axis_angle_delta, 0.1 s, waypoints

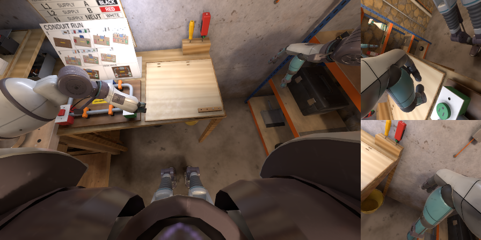R 500 -477 1061, 0 0 -100, 100 1 0, 119, tips 21 -14 152, 30 130 154, 6 130 155. L 403 194 973, 41 -10 -91, 40 91 8, 1, tips 24 -42 133, 27 -73 135, 8 -54 91. Base. Head -3 69. Camera 111 -3 1501, 36 -2 -93, -5 -100 0

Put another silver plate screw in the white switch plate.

right position: 0.1 0.0 0.0; rotation: -0.31 0.95 -0.01 0.2; thumb: 0.0 0.0 0.0; index: 0.0 0.0 0.0; middle: 0.0 0.0 0.0
left position: 0.3 -3.4 0.0; rotation: -0.03 -0.94 0.35 1.6; gripper: 0.5; thumb: 0.0 0.2 0.0; index: 0.0 -0.3 0.0; middle: 0.0 0.0 0.1
base: 0.0 0.0 0.0
head: -0.2 -0.6
